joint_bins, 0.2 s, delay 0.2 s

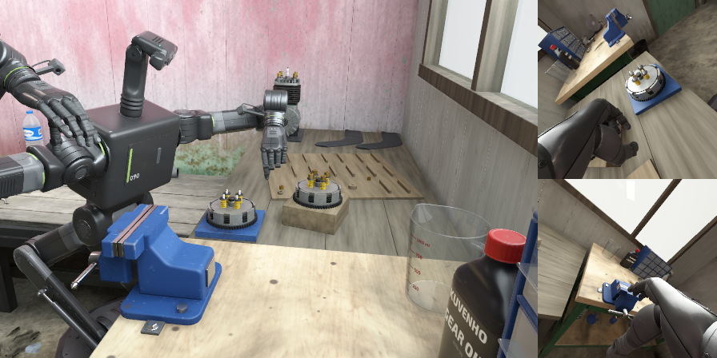R joints 164 91 -76 126 -80 103 -144, 329 -377 303, 34 0 -94, 94 1 34, 96, tips 15 -12 123, 21 106 124, 4 106 125, -13 107 122, -28 104 102. L joints 102 64 -64 121 104 -74 -4, 441 179 104, 0 0 -100, -46 89 0, 13, tips 15 -26 124, 15 -66 125, 7 -44 74, -10 -40 66, -21 -39 60. Torso joints 126. Base. Camera 1056 -906 541, -46 82 -34, 87 50 2

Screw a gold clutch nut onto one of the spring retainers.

128 128 128 128 128 128 128 255 128 128 128 128 128 128 128 128 128 128 128 128 128 128 128 123 148 128 135 118 131 143 35 128 128 128 128 128 128 128 128 128 128 128 128 128 128 128 128 128 128 128
